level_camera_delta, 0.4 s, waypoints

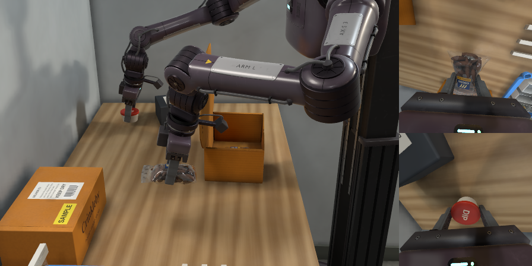R -257 664 1601, -20 97 16, -11 14 -98, 64. L -76 558 986, -23 96 13, 2 14 -99, 42. Base. Camera 1501, -1 42 91, 100 2 0

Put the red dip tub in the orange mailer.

R520410500499500499498 L500500500500500500499 B500500500
